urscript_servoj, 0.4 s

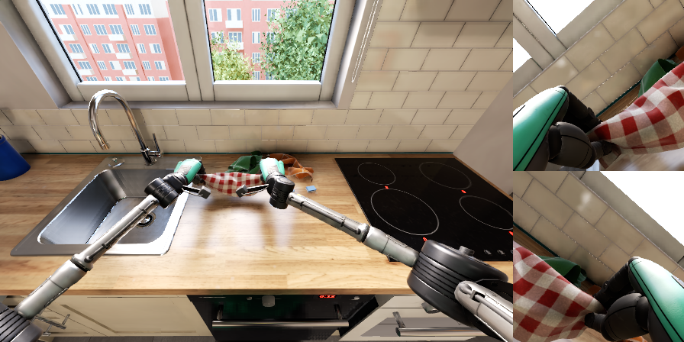R joints 46 24 -66 85 -14 -50 73, 624 -27 247, 53 6 -84, 84 9 54, 1, tips 15 34 126, 21 49 125, 4 49 127, -13 47 122, -28 49 109. L joints 25 36 -34 93 5 -32 41, 622 199 245, 52 -7 -85, -84 12 -53, 0, tips 15 -36 125, 20 -52 126, 2 -50 126, -13 -48 121, -27 -49 109. Torso joints 402. Base. Head 0 39. Camera 91 0 712, 77 0 -64, 0 -100 0
servoj([0.8014, 0.4108, -1.1479, 1.4901, -0.2396, -0.8682, 1.2765]) # right
rq_move(253) # right
set_thumb([0.015, 0.034, 0.126]) # right
set_index([0.021, 0.049, 0.125]) # right
set_middle([0.004, 0.049, 0.127]) # right
set_ring([-0.013, 0.047, 0.122]) # right
set_little([-0.028, 0.049, 0.109]) # right
servoj([0.4310, 0.6325, -0.5932, 1.6181, 0.0832, -0.5631, 0.7090]) # left
rq_move(255) # left
set_thumb([0.015, -0.036, 0.125]) # left
set_index([0.020, -0.052, 0.126]) # left
set_middle([0.002, -0.050, 0.126]) # left
set_ring([-0.013, -0.048, 0.121]) # left
set_little([-0.027, -0.049, 0.109]) # left
set_torso([0.402])
set_base([0.000, 0.000, 0.0000])
set_head([0.0006, 0.6797])

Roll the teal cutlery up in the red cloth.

servoj([0.7985, 0.3878, -1.1393, 1.4346, -0.3040, -0.8226, 1.3132]) # right
rq_move(255) # right
set_thumb([0.017, 0.059, 0.117]) # right
set_index([0.020, 0.037, 0.121]) # right
set_middle([0.005, 0.041, 0.123]) # right
servoj([0.4426, 0.6017, -0.5858, 1.5672, 0.0516, -0.5157, 0.7104]) # left
set_thumb([0.017, -0.061, 0.116]) # left
set_index([0.019, -0.038, 0.120]) # left
set_middle([0.004, -0.042, 0.122]) # left
set_ring([-0.013, -0.047, 0.121]) # left
set_head([0.0031, 0.6812])
